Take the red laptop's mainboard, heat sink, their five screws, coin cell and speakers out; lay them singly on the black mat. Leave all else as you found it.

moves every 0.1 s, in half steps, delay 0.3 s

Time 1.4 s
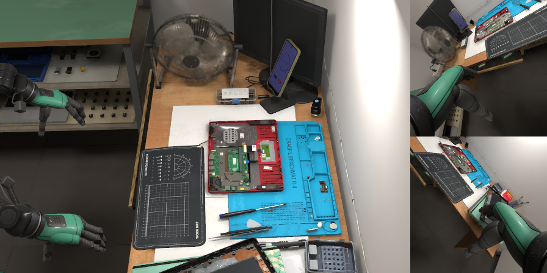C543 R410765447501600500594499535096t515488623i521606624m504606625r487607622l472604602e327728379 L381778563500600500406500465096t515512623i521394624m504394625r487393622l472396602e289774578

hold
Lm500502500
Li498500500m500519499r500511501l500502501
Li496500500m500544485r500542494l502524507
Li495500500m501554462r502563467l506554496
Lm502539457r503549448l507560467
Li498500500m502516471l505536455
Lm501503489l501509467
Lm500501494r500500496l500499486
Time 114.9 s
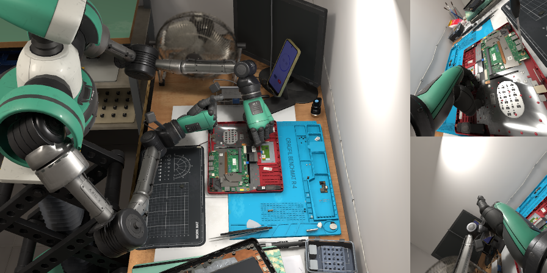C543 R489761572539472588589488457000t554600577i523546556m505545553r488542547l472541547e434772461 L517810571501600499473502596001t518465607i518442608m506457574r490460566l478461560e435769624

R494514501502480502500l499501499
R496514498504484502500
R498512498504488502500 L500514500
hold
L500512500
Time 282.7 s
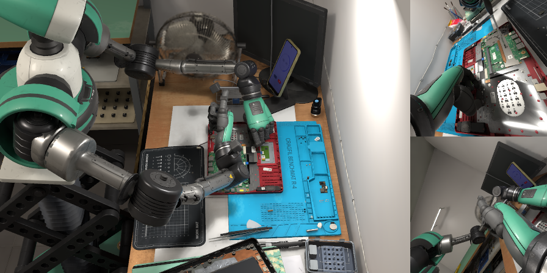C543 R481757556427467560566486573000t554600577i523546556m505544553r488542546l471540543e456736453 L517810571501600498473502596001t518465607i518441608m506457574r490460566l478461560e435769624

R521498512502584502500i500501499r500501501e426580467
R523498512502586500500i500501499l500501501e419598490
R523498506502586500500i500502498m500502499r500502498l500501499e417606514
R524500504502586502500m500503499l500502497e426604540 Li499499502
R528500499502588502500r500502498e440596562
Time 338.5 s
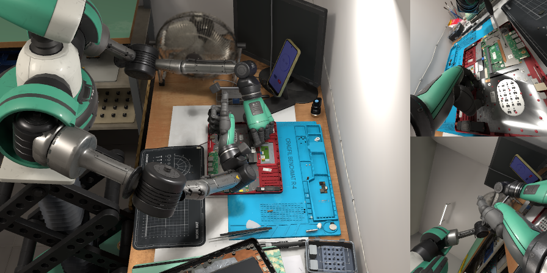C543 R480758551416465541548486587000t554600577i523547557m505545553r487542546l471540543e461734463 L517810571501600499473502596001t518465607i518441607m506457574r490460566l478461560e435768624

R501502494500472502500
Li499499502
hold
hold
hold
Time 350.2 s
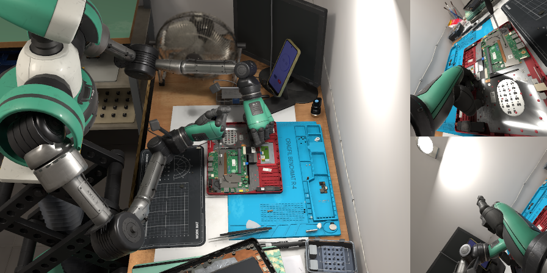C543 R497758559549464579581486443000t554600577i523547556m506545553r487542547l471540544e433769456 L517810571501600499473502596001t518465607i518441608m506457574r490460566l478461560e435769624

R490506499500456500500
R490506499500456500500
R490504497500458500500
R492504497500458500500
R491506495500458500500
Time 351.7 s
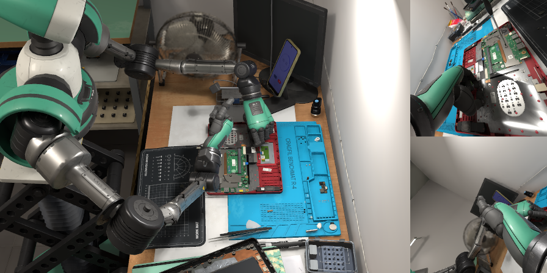C543 R485758556453464580588485545000t554600577i523547556m506545553r487542547l471540544e450741446 L517810571501600499473502596001t518465607i518442608m506457574r490460566l478461560e435769624

R497504490500458500500
R497504488500458502500
R499504488500456502500 Li500497502
R499504488502456500500
R501504488502458500500 Li500497501
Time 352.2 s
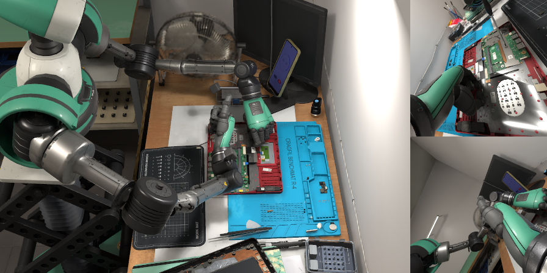C543 R482758553427464558566485574000t554600577i523547556m506545553r487542547l471540544e458736455 L517810571501600499473501596001t518465607i518442608m506457574r490460566l478461560e435769624

R501504488500458500500 Li499498501
R501504490500460502500
R501502492500468502500 Li499498502
R501502494500478502500
R502502496500488500500
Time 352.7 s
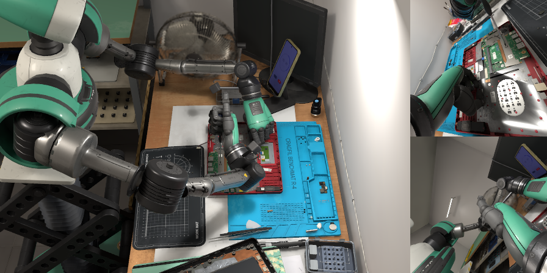C543 R481757549411465529536485592000t554600577i523547556m506545553r487542547l471540544e463737469 L517810571501600499473501596001t518465607i518441608m506457574r490460566l478461560e435769624

hold
hold
R502496500
R502490500
R502490502500508500500
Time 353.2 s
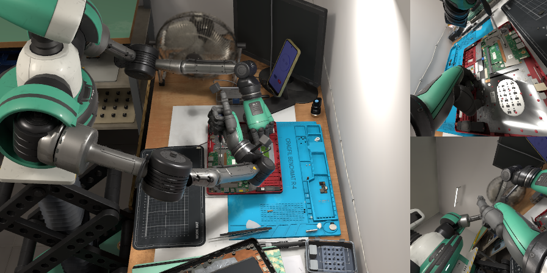C543 R481757547408464517523485596000t554600577i523547556m506545553r487542547l471540544e463738473 L517810571501600499473502596001t518465607i518441608m506457574r490460566l478461560e435769624

R501496506500520500500m499502499 L498512502
R501500512500536500500
R502500516500552500500
R506500521500570500500i500501500m500501500r500501502l500500502 Li499499503
R508500523498582502500r500501501
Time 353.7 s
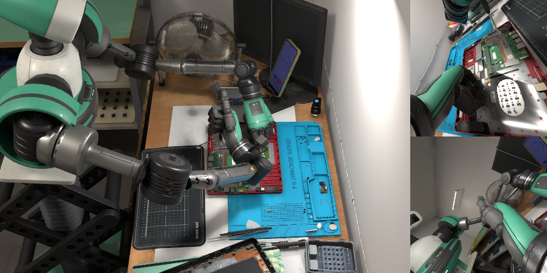C543 R481756549411464528535485592000t554600577i523547556m505545553r487542547l471540543e462736467 L517810571501600498473502596001t518465607i518441608m506457574r490460566l478461560e435769624

R513500525498588502500i501501499e439526414
R516500522498590502500r500501500l500501501e433546430
R520498520498590500500i500502498m500502498r500502498l500501499e425570451 Li499498502
R520500516498588502500l500502497e419592474
R521498512498586502500e418602500
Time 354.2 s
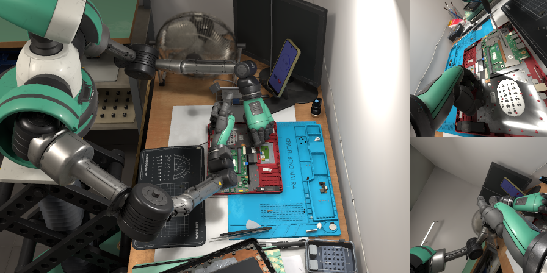C543 R484756556443464574582485555000t554600577i523546557m505545554r487542548l471540545e453739449 L517810571501600499473502596001t518465607i518442608m506457574r490460566l478461560e435769624

R523500508500586502500e422606528
R526500503500588502500m500503499r500502499e433602555
R530502501500592504500e448594580
R532502495500594504500e458584601
R529502491500594504500e466574618
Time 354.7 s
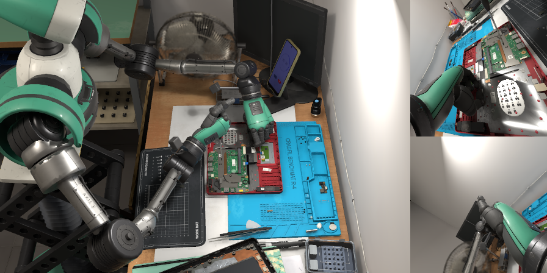C543 R493755560516464592596485477000t554600577i522546556m505545553r487542547l471541543e431765448 L517810571501600499473502596001t518465607i518441608m506457574r490460566l478461560e435769624

R525504487500594504500e471560632
R522504484500594504500e480542641
R520502480500594502500e488524644
R518502478502592502500e500504641
R512504481502582502500e520486619 Li500497501
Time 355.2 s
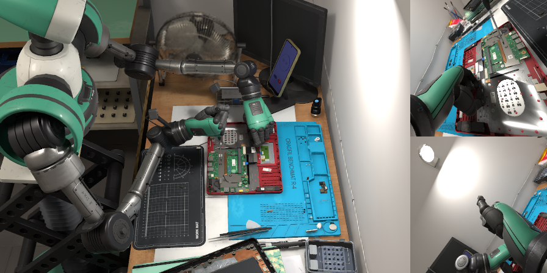C543 R501756557573465559558486420000t554600577i522546556m505545553r487542547l471541543e424780469 L517810571501600499473502596001t518465607i518441608m506457574r490460566l478461560e435769624

R508500483500570502500e539470591
R505500485500552502500e544468560
R501500490502536502500e538472536 Li499498502
R500502496502516502500e525482514
R500502502500498500500
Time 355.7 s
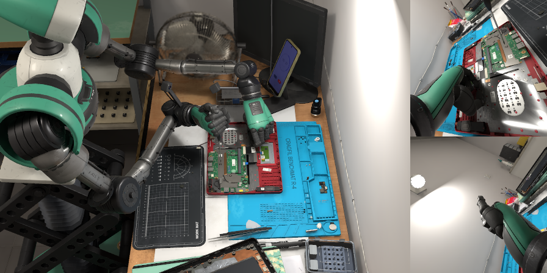C543 R504756549594465496491486401000t554600577i522546556m505545553r487542547l471541543e429778501 L517810571501600499473502596001t518465607i519441607m506457574r490460566l478461560e435769624

R502502504500488500500e510498479
R500506504500486500500m500502499l500501499 Li499499503
R500502504500490500500
R500502502e505500491
hold
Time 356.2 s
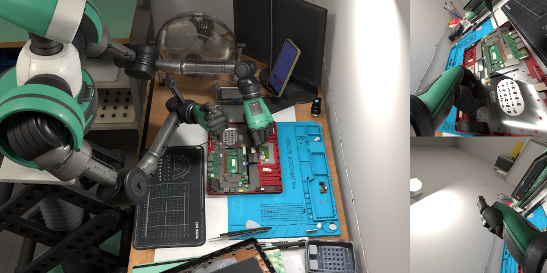C543 R504757549594465495490487401000t554600577i522546556m505545553r487542547l471541543e433776500 L517810571501600499473502596001t518465607i518441607m506457574r490460566l478461560e435769624

hold
R502502500500496500500
R500502500500494500500e507496487
R500504502500492500500e507496485
R500504502500492500500
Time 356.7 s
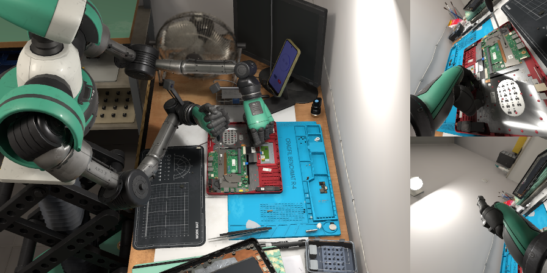C543 R504757549594465498493487401000t554600577i522546556m505545553r487542547l471540543e433776499 L517810571501600499473502596001t518465607i518442608m506457574r490460566l478461560e435769624

R500506502500494502500 Li499498502
R502504502500494500500e490508497
R502504502500496500500e486510497
R502504502500496500500e486510497
Ri501501500m500501500r500501502l500500502e490506499
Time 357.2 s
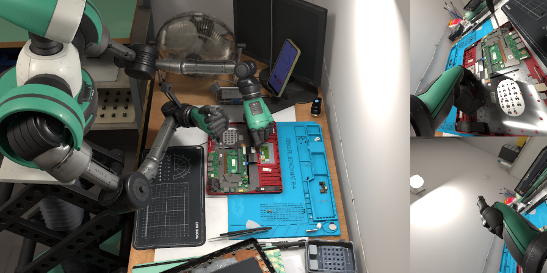C543 R504758550594465504499487401000t554600577i522546556m505545553r487542547l471540543e433776496 L517810571501600499473502596001t518465607i518441608m506457574r490460566l478461560e435768624

Ri501501499r500501501
R500502500
Ri500501499r500501500
Ri500502499m500503498r500502498l499502497
R504504500
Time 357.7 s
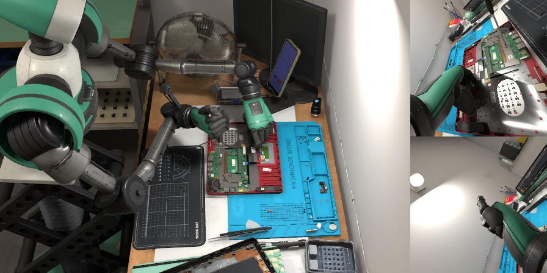C543 R504758550594466505501487401000t554600577i523546556m505544554r488542548l471540545e431778496 L517810571501600499473502596001t518465607i518441608m506457574r490460566l478461560e435769624

R506504499500498500500
R504504504500492500500l500501499 Li499497502
R501502506500484498500
R499502508500472498500
R497504508500464498500 Li499498502
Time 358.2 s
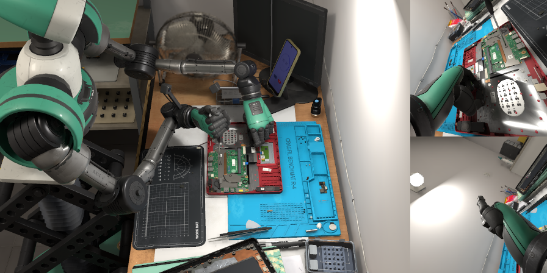C543 R504758550594466507503487401000t554600577i523546556m505545553r488542547l471540543e431778495 L517810571501600499473502596001t518465607i518441608m506457574r490460566l478461560e435769624

R495504511500458498500
R493504511500458498500
R493504511502458500500
R493504511502458500500
R493504511500458498500
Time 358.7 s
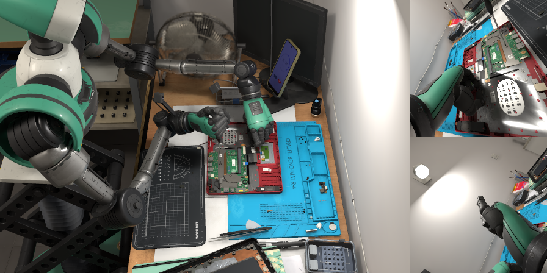C543 R503758554587466535532487406000t554600577i523546556m505545553r488542547l471540543e430779483 L517810571501600499473502596001t518465607i518441608m506457574r490460566l478461560e435769624

R491504509500458498500
R491504507500456498500
R491504507502456498500
R491504507502458498500
R491504507500458500500
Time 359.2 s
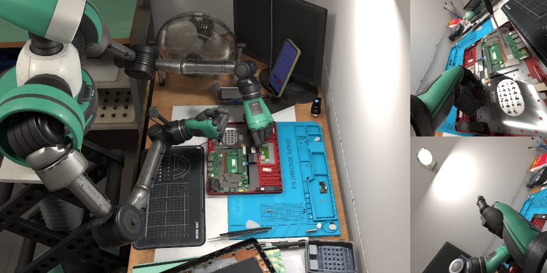C543 R500758557569466563563487424000t554600577i523546556m505545553r488542547l471540543e431776468 L517810571501600499473502596001t518465607i518441608m506457574r490460566l478461560e435769624

R488504505500458500500
R488502503502458500500
R488504503502458498500
R488504503500456498500
R488504501500456500500
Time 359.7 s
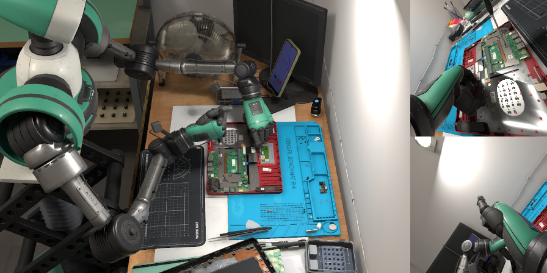C543 R496758560543465583586487450000t554600577i523546556m505545553r488542547l471540543e433769455 L517810571501600499473502596001t518465607i518441608m506457574r490460566l478461560e435769624

R490504499500458500500
R490504499502458500500
R490504499502458500500
R490504499500458500500 Li499498503
R490504497500458500500
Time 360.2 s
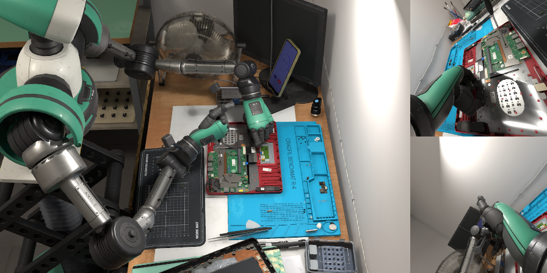C543 R492758560510465593598486484000t554600577i523546556m505545553r488542547l471540543e436760446 L517810571501600499473502596001t518465607i518441608m506457574r490460566l478461560e435769624

R489504495500458500500
R489504495500458500500
R491504495500458500500
R493504495502456500500
R493504493502456500500 Li499498502
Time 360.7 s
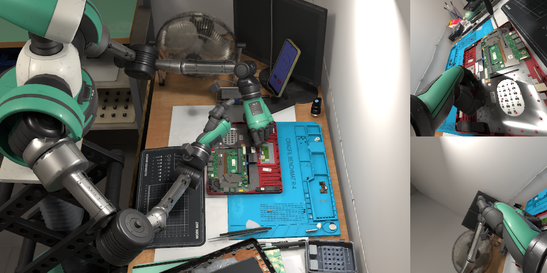C543 R488758560480465592598486516000t554600577i523546556m505545553r488542547l471540543e441751443 L517810571501600499473502596001t518465607i518441608m506457574r490460566l478461560e435769624

R491504493500458500500
R491504493500458502500
R493504491502456502500
R495504490502456500500
R495504490500458500500
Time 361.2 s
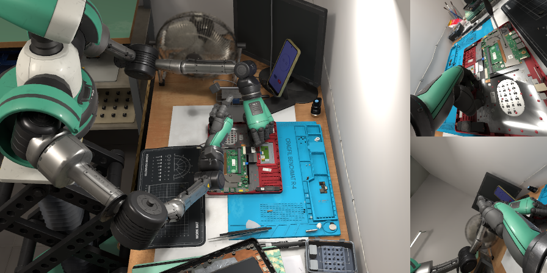C543 R484758557446465577584486553000t554600577i523547556m505545553r488542547l471540543e451740447 L517810571501600499473502596001t518465607i518441608m506457574r490460566l478461560e435769624

R495504490500458500500
R495502490502458500500
R497502490502456502500
R499504488502456502500
R499504488502456500500
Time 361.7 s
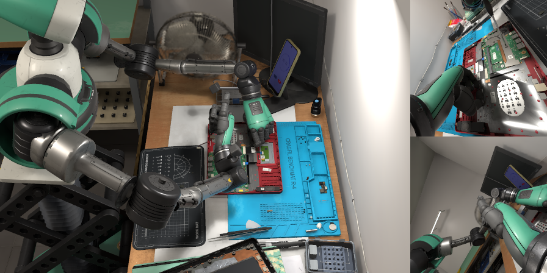C543 R481758554422466553560486579000t554600577i523547556m505545553r488542547l471540543e459736457 L517810571501600499473502596001t518465607i518441608m506457574r490460566l478461560e435769624

R497504490502458500500
R499502492500466502500
R501502494500474502500 Li499497502
hold
R500504498502494502500
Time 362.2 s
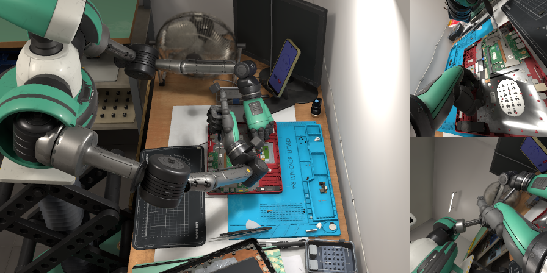C543 R480757550409466523529486595000t554600577i523547556m505545553r488542547l471540543e463736470 L517810571501600499473502596001t518465607i518441608m506457574r490460566l478461560e435769624

hold
hold
R502494500
R502488502
R502490504502508502500m500502499
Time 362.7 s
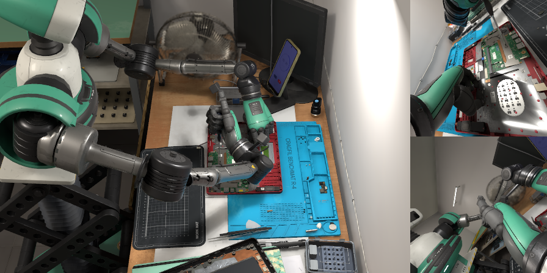C543 R480757549408465518524486596000t554600577i523547556m505545553r488542547l471540543e464737473 L517810571501600499473502596001t518465607i518441608m506457574r490460566l478461560e435769624

R501496506502520500500
R503498510500536500500
R506498516500552500500
R508500519500570502500i500501500m500501500r500501502l500500502
R510500521500582502500i500501499r500501501
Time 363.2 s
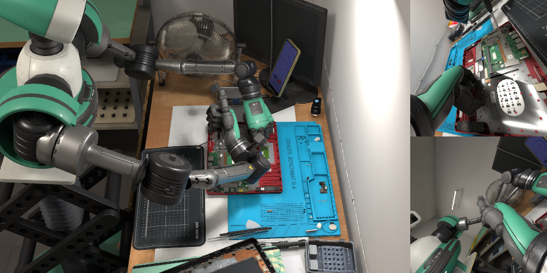C543 R480756550410465525532485594000t554600577i523546556m505545553r488542547l471540543e463736470 L517810571501600499473502596001t518465607i518441608m506457574r490460566l478461560e435769624

R514500521500588502500e439530416
R518498520500590500500r500501500l500501501e433548432
R520500518500590500500i500502499m500502499r500502498l500501499e425572453
R521500514500588502500m500503499l500502497e419592476 Li500498503
R521500510500586502500e416602502
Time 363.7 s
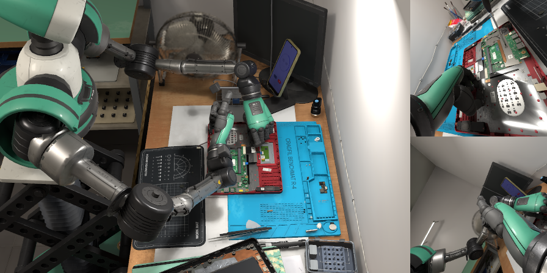C543 R484755558449463578586484548000t554600577i523546556m505544553r488542548l471540545e450742446 L517810571501600499473502596001t518465607i518441608m506457574r490460566l478461560e435769624

R523498508500586502500e420606528
R526498503500588502500e431602555
R530500499500592502500e445594578 Li499498502
R530502495500594504500e456584599
R527504491500594504500e464574618
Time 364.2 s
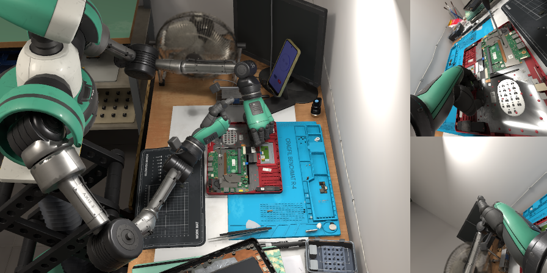C543 R492755561516463592596484477000t554600577i523546556m505545553r488542547l471541543e431766448 L517810571501600499473502596001t518465607i519441608m506457574r490460566l478461560e435769624

R525504487500594504500e471558632
R524502483500594504500e478542641
R520500482500594502500e488522644
R518502478500592502500e500504641
R512502479502582502500e520484619
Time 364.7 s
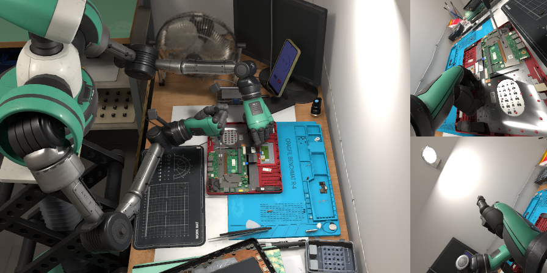C543 R500756557572464559558485420000t554600577i523546556m505545553r488542547l471541543e424780469 L517810571501600499473502596001t518465607i518441608m506457574r490460566l478461560e435769624

R508502481502570502500e539470591
R505500487500552502500e544468560
R503500492500536502500e538472536
R502500496502514502500e527484511
R500502502502498500500 Li499497502
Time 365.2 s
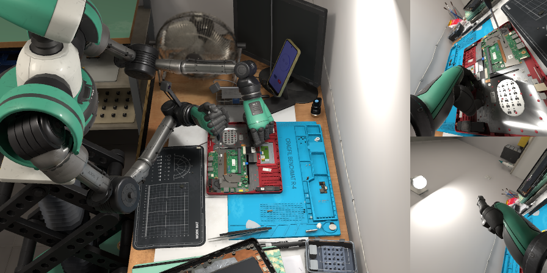C543 R504756549593465496490485402000t554600577i523546556m505545553r488542547l471541543e428778502 L517810571501600499473502596001t518465607i518441608m506457574r490460566l478461560e435769624

R500504504500488500500m500502499e510500481
R501504506500486500500
R502504504500490500500e508498481
R500504502
hold
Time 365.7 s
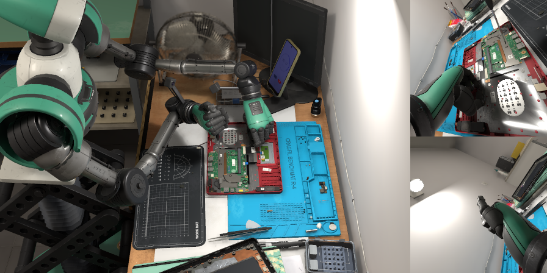C543 R504756549593465495490486402000t554600577i523546556m505545553r488542547l471541543e432776500 L517810571501600499473502596001t518465607i518441608m506457574r490460566l478461560e435769624

hold
R500502504500496500500
R501504506500494500500e507496491
R501506506500492500500e509496489
R502504504500492500500
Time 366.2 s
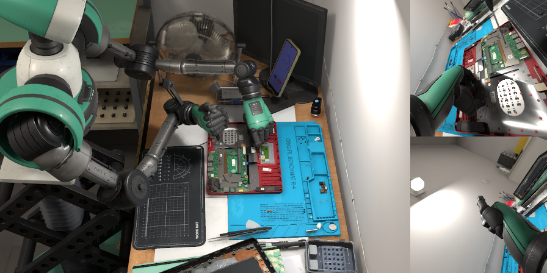C543 R504757550594465498493486401000t554600577i523546556m505545553r488542547l471541543e433776499 L517810571501600499473502596001t518465607i518441608m506457574r490460566l478461560e435769624

R502506502 Li499498503
R500504502500494500500
R500504502
R502502500500496500500e489506495
R502502500
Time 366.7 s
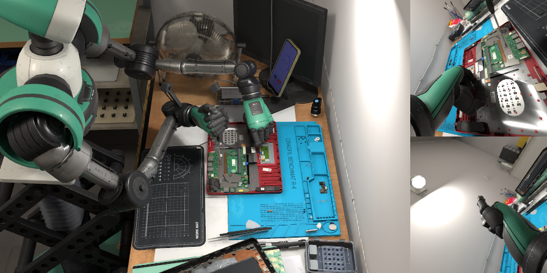C543 R504758551593465504498486401000t554600577i523546556m505545553r488542547l471541543e434776497 L517810571501600499473502596001t518465607i518441608m506457574r490460566l478461560e435769624

hold
hold
Li499498502
hold
hold
R502502502
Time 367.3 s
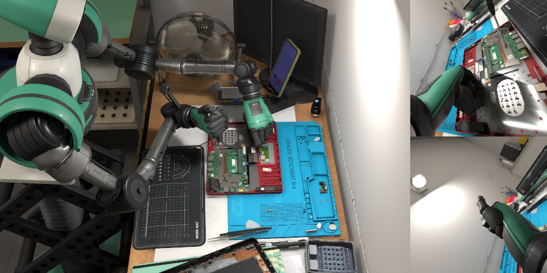C543 R504758551593464505500486401000t554600577i523546556m505545553r488542547l471541543e432777497 L517810571501600499473502596001t518465607i518441608m506457574r490460566l478461560e435768624

R502504502
hold
R502504500
Ri500501500m500501500r500501501l500500502
hold
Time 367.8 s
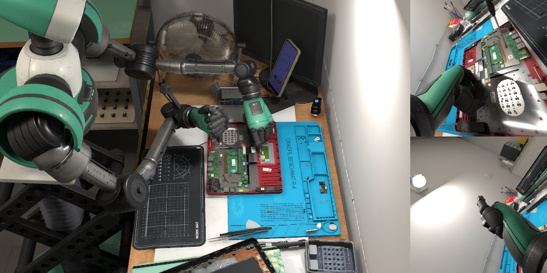C543 R504758551593464505500486401000t554600577i523546556m505545553r488542547l471541543e432777497 L517810571501600499473502596001t518465607i518441608m506457574r490460566l478461560e435768624

hold
R502494500
R502488498l500501501
R501488494500506500500i500502498m500502498r499502497l499502497
R503494492500514500500l499501497e513490509
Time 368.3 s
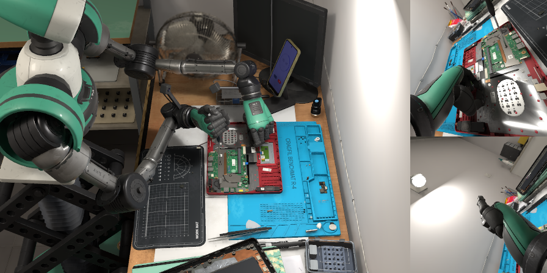C543 R504759551594465505500486401000t554600577i523547557m505545554r488542548l471540545e432777497 L517810571501600499473502596001t518465607i518441608m506457574r490460566l478461560e435769624

R501498492500518500500i500501498e520486516 Li499497502
R504498496500514500500i500501500m500501500r500501502l500500502e518486514
R502500500500506500500i500501500
R502500502500496500500i501502499m500502499r500502499l500501499e511492493
R500504502500492500500
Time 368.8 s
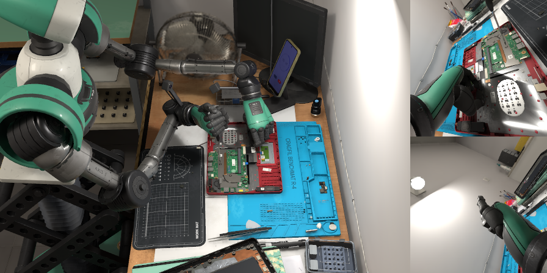C543 R504757549594465497491486401000t554600577i523546556m505544553r487542546l471540544e435775499 L517810571501600499473502596001t518465607i518441608m506457574r490460566l478461560e435769624

R502504502500492500500
R500506502500492500500
R500504502500492500500e489510491
R500504502500494502500e485512495
R502504502500496500500e484510498
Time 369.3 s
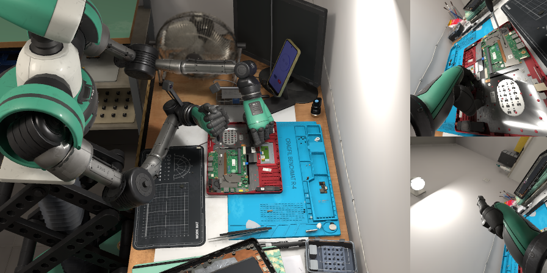C543 R504757550593464500494486401000t554600577i523546556m505544553r487542547l471540544e436774497 L517810571501600499473502596001t518465607i518441608m506457574r490460566l478461560e435768624

R502504502500496500500e486508497 Li499498503
R500502502500496500500e486508497
R500502500500496500500i500501500m500501500r500501502l500501502
Ri500501499r500501501
R502502500i500501500r500501501
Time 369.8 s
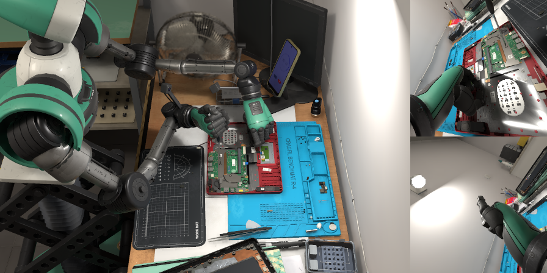C543 R504758550593465504499486401000t554600577i523546556m505544553r487542547l471540544e433776497 L517810571501600499473502596001t518465607i518441608m506457574r490460566l478461560e435768624

Rm500501500r500501501l500500501
hold
R504502500l500500501 Li499498502
R504504500m500501500r500501501l500500501
R504504502500492500500
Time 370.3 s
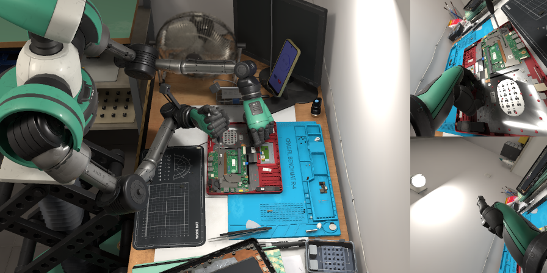C543 R504758551594465506501486401000t554600577i523546557m505544554r488542549l471540546e432777496 L517810571501600499473502596001t518465607i518441608m506457574r490460566l478461560e435768624

R501504506500484498500l500501501
R499502508500472498500
R497502510500464498500i500502498m500502498r500501497l500501499
R495504509500460498500r500502496l499502496
R493504509500460498500
